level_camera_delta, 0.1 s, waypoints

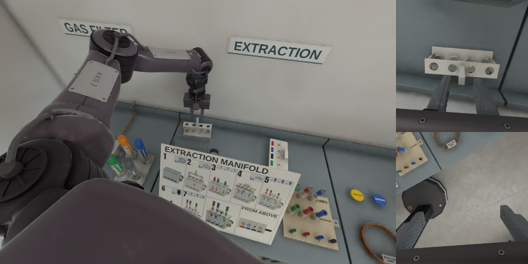R 567 248 -121, 0 100 0, 81 0 -59, 110. L -5 602 563, 0 100 0, -99 0 13, 32. Base. Head 36 52. Camera 726, 0 79 61, 100 0 0

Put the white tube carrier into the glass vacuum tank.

R499500500500500500500 L500517500500499501501 B500500500 E500500
